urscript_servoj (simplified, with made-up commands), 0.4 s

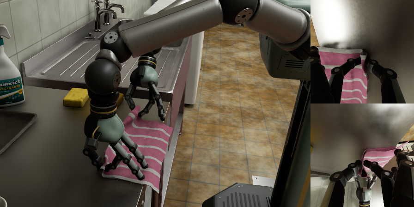R joints 101 -16 -110 62 -31 19 8, 543 350 43, 5 65 -75, -100 8 0, 0, tips 0 -8 146, 23 78 145, 0 9 148, -23 78 145. L joints -55 138 8 59 -49 48 -77, 574 615 27, 0 1 -100, 100 -8 0, 0, tips 0 12 146, 23 -96 135, 0 -6 144, -23 -94 136. Torso joints 666. Camera 381 1247 529, 11 -89 -45, -99 -14 4
right: servoj([1.7541, -0.2848, -1.9165, 1.0740, -0.5371, 0.3288, 0.1425])
right: rq_move(254)
right: set_thumb([0.000, -0.008, 0.146])
right: set_index([0.023, 0.078, 0.145])
right: set_middle([0.000, 0.009, 0.148])
right: set_ring([-0.023, 0.078, 0.145])
left: servoj([-0.9572, 2.4109, 0.1468, 1.0340, -0.8576, 0.8385, -1.3493])
left: rq_move(255)
left: set_thumb([0.000, 0.012, 0.146])
left: set_index([0.023, -0.096, 0.135])
left: set_middle([0.000, -0.006, 0.144])
left: set_ring([-0.023, -0.094, 0.136])
set_torso([0.666])

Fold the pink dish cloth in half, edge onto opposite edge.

right: servoj([1.7525, -0.2883, -1.9187, 1.0635, -0.5366, 0.3349, 0.1392])
right: rq_move(255)
right: set_thumb([0.000, 0.005, 0.139])
right: set_middle([0.000, -0.010, 0.138])
left: servoj([-0.9757, 2.4229, 0.1494, 1.0108, -0.8510, 0.8537, -1.3451])
left: set_thumb([0.000, 0.008, 0.144])
left: set_index([0.023, -0.097, 0.134])
left: set_middle([0.000, -0.002, 0.143])
left: set_ring([-0.023, -0.095, 0.136])
